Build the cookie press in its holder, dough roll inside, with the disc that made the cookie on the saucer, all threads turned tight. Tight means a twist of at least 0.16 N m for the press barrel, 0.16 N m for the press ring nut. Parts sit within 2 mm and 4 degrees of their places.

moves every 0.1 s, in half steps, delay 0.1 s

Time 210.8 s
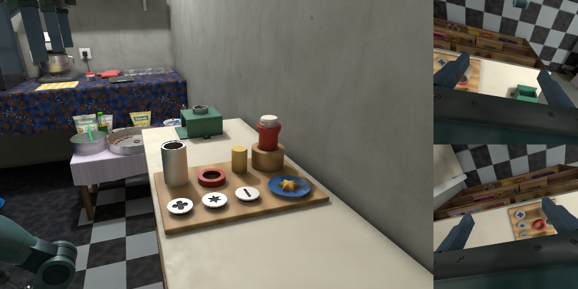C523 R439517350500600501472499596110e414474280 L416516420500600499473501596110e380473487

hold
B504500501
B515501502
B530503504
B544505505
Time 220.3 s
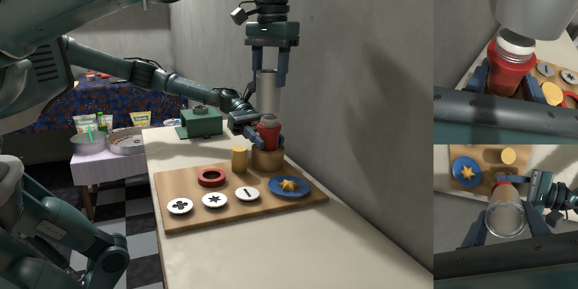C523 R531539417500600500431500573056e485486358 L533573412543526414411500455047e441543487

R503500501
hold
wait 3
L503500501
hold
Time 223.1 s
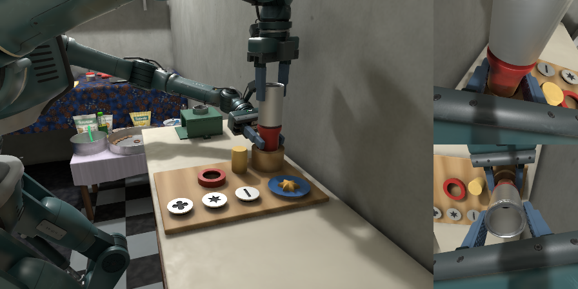C523 R532546416500600500587499550056e484485358 L533573412543526414410500455047e441543487

R499504498498604501500
R499504498498566501500e502502499
R499504498498526501500
hold
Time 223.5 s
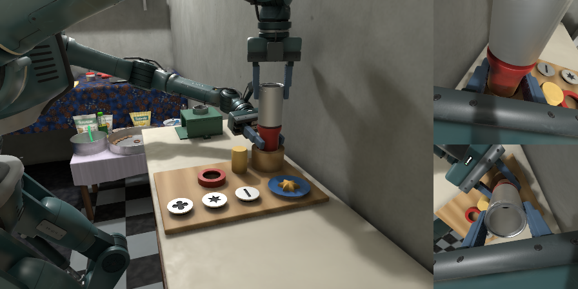C523 R532546416500600500600500492056e483483359 L533573412543526414410500456047e441543487

hold
R500504500500454500510
R500504500500410500508
R500502500500390500500
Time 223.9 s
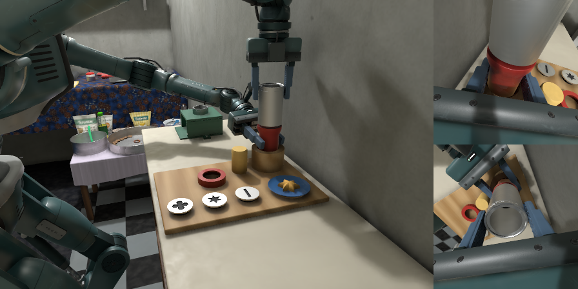C523 R532546416501600500599499513065e484484358 L533573412543526414411500455047e441543487

R500500500501388502500
R501498502501390502500
R501500502500390500500e502508499
R501498502502388499500
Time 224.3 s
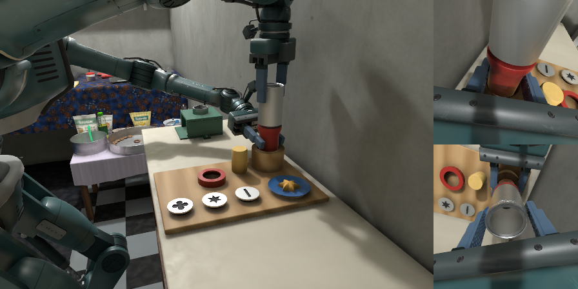C523 R532546416500600500560500580064e485487357 L533573412543526414411500455047e441543487

R500500500500388500500
R500500500500390500500
R500500500500390500500
R500500500500388500500e502506499
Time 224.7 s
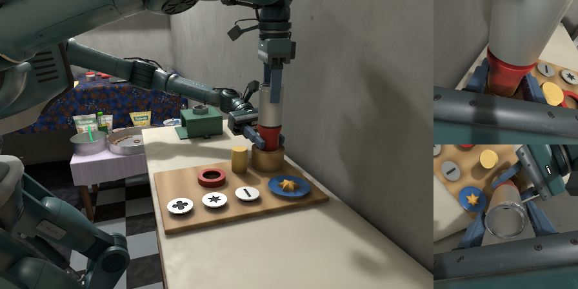C523 R532546416500600500484500599064e486489356 L533573412543526414411500455047e441543487

R500500500500404500488
R501500502500478500500
R500502500500558500500
R500502500500602500500
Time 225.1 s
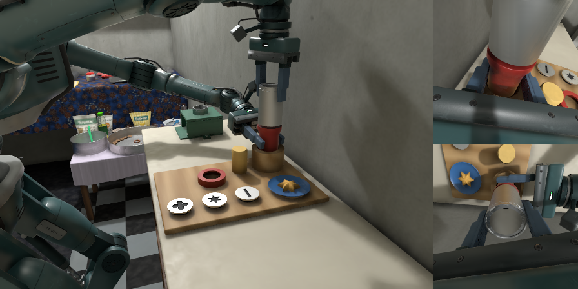C523 R532546416500600500449500586056e486490356 L533573412543526414411500455047e441543487

R500502500500610500500e497488502
R500502500498612501494
R500502500498610501500
R502502499500612500500
